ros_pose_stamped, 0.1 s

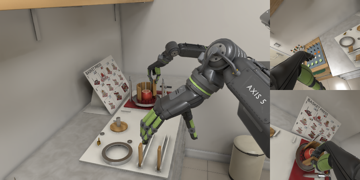R 453 -475 189, -1 0 -100, 87 -49 -1, 5, tips 14 36 125, 24 56 126, 6 57 125, -10 42 56, -22 42 51. L 405 246 318, 0 -1 -100, -100 -1 0, 96, tips 15 12 123, 21 -106 124, 4 -106 125, -13 -107 122, -28 -104 102. Base. Camera 436 693 626, 10 -92 -39, -99 -10 -4
right_pose: {position: {x: 0.4535, y: -0.4747, z: 0.1893}, orientation: {x: -0.864, y: -0.503, z: 0.003, w: 0.002}}
right_gripper: {position: 0.0048}
right_thumb: {thumb_x: 0.0144, thumb_y: 0.0365, thumb_z: 0.1246}
right_index: {index_x: 0.0240, index_y: 0.0555, index_z: 0.1258}
right_middle: {middle_x: 0.0065, middle_y: 0.0570, middle_z: 0.1252}
right_ring: {ring_x: -0.0101, ring_y: 0.0425, ring_z: 0.0562}
right_little: {little_x: -0.0218, little_y: 0.0416, little_z: 0.0514}
left_pose: {position: {x: 0.4048, y: 0.2464, z: 0.3180}, orientation: {x: 0.710, y: -0.704, z: 0.001, w: 0.004}}
left_gripper: {position: 0.0960}
left_thumb: {thumb_x: 0.0151, thumb_y: 0.0120, thumb_z: 0.1231}
left_index: {index_x: 0.0211, index_y: -0.1056, index_z: 0.1242}
left_middle: {middle_x: 0.0040, middle_y: -0.1062, middle_z: 0.1253}
left_ring: {ring_x: -0.0125, ring_y: -0.1069, ring_z: 0.1215}
left_little: {little_x: -0.0281, little_y: -0.1044, little_z: 0.1022}
base: {forward: 0.0000, left: 0.0000, turn_left: 0.000}

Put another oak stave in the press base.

right_pose: {position: {x: 0.4559, y: -0.4955, z: 0.1784}, orientation: {x: -0.869, y: -0.496, z: 0.001, w: 0.002}}
right_gripper: {position: 0.0000}
right_thumb: {thumb_x: 0.0167, thumb_y: 0.0551, thumb_z: 0.1178}
right_index: {index_x: 0.0219, index_y: 0.0464, index_z: 0.1225}
right_middle: {middle_x: 0.0060, middle_y: 0.0493, middle_z: 0.1219}
right_ring: {ring_x: -0.0106, ring_y: 0.0420, ring_z: 0.0565}
right_little: {little_x: -0.0213, little_y: 0.0411, little_z: 0.0518}
left_pose: {position: {x: 0.4048, y: 0.2467, z: 0.3179}, orientation: {x: 0.710, y: -0.704, z: 0.001, w: 0.004}}
